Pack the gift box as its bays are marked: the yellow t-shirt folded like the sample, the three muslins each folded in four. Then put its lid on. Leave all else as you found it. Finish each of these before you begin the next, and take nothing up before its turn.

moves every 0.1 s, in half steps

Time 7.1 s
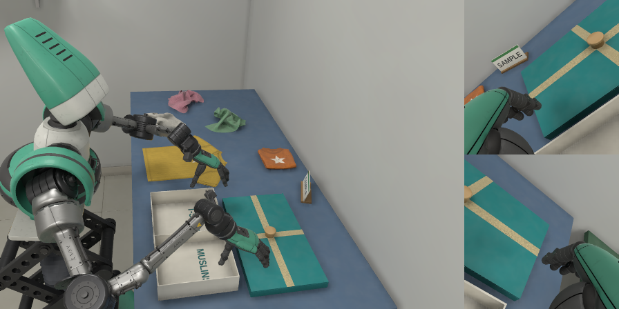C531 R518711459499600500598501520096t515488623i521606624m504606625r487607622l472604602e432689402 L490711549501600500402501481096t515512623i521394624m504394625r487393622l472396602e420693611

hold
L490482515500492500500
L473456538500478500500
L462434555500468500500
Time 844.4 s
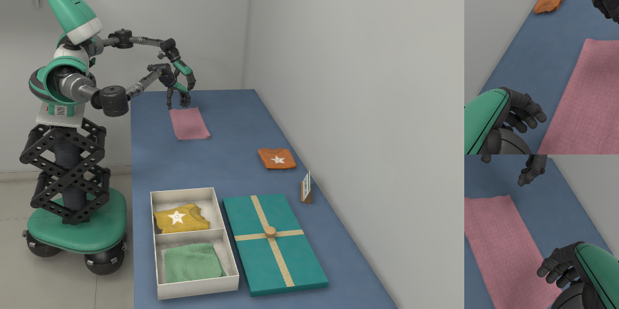C531 R441707696495600496564506576058t515510624i521583625m504583626r487584622l472586609e398661599 L444706752494600502408494538058t515490624i521417625m504416625r488416622l472414609e357667812

R495512527504468497500 L525510479497532496500e522504484
R495512527504468497500 L526510480497532496500
R495510527503466499500 L526510480497532496500
R495512527503466499500 L526510477497530496500
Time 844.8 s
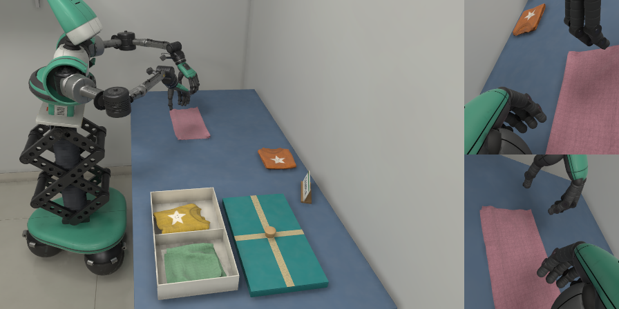C531 R441709701497600497545504589058t515510624i521583625m504583626r487584622l472586609e400663602 L449708748496600502419496558058t515490624i521417625m504416625r488416622l472414609e361668808

R494510528502468496500 L527510478497530496500
R495514527502468496500e514504521 L526512480497530496500
R497522530503468499500 L526522477499530497500
R501532532502468501500 L526530473499530497500
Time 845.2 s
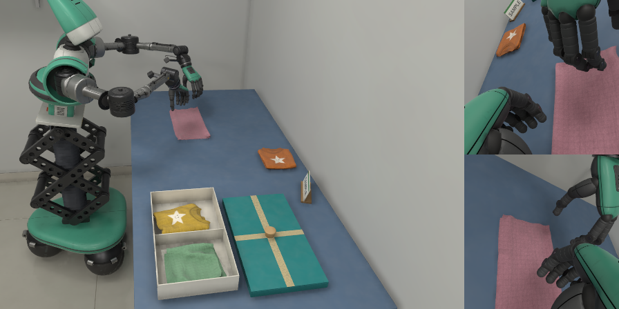C531 R440713707499600498524502597058t515510624i521583625m504583626r487584622l472586609e403664606 L455712744499600501433498574058t515490624i521417625m504416625r488416622l472414609e367671803

R504536536503468499500 L525538470498530499500
R505538534501468498500 L525538470498530499500
R503536533501470498500 L525538470498530499500
R503536533500470500500 L527536471498530499500
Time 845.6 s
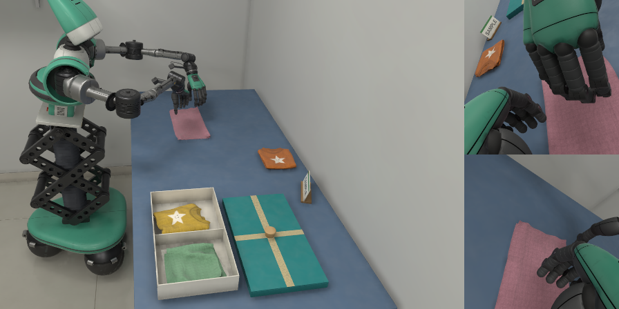C531 R441720714500600499502501600058t515510624i521583625m504583626r487584622l472586609e407669614 L460719738499600500450499587058t515490624i521417625m504416625r488416622l472414609e374676794

R502538535502468501500 L527538471498530499500
R502538535502468501500 L527538471499530497500
R502538535501468498500 L525538470499528497500
R504534531501472498500 L523536474501526498500
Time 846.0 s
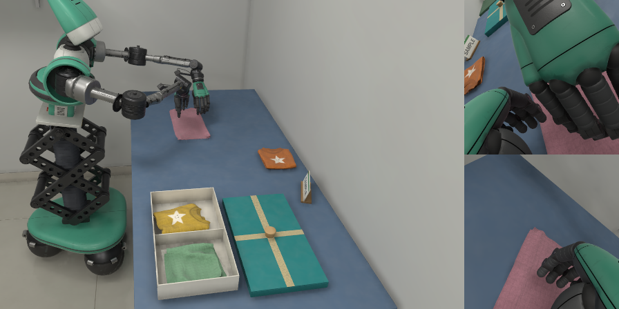C531 R441727720500600499482501598058t515510624i521583625m504583626r487584622l472586609e410675624 L465726732500600499467501594058t515490624i521417625m504416625r488416622l472414609e381679781

R500522521500482500500 L514524482500518500500
R501508507500492500500
L500498500
hold
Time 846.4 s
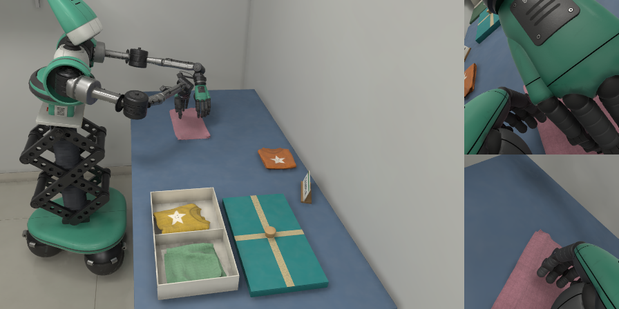C531 R442730723500600499473501596058t515510624i521583625m504583626r487584622l472586609e410677628 L467729730499600499474501597058t515490624i521417625m504416625r488416622l472414609e384679773

hold
hold
R503514499e500498500 L502514501
R503528499 L502526501
